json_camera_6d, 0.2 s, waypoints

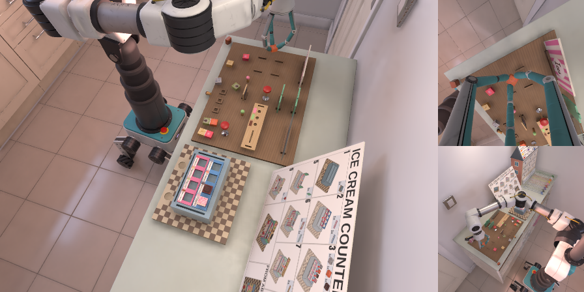R 191 -351 961, 4 48 88, 25 85 -47, 17, tips 0 -12 198, 15 6 199, -16 7 199. Base. Camera 1615, -4 -48 -88
{"arm": {"position": [0.191, -0.351, 0.961], "rotation": [0.968, -0.237, 0.080, 0.246, 0.845, -0.474], "gripper": 0.017, "thumb": [0.000, -0.012, 0.198], "index": [0.015, 0.006, 0.199], "middle": [-0.016, 0.007, 0.199]}, "base": [0.000, 0.000, 0.000]}

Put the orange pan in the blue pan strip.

{"arm": {"position": [0.162, -0.300, 0.916], "rotation": [0.985, -0.165, 0.050, 0.169, 0.862, -0.478], "gripper": 0.002, "thumb": [0.000, -0.010, 0.197], "index": [0.006, 0.004, 0.196], "middle": [-0.007, 0.004, 0.196]}, "base": [0.000, 0.000, 0.000]}
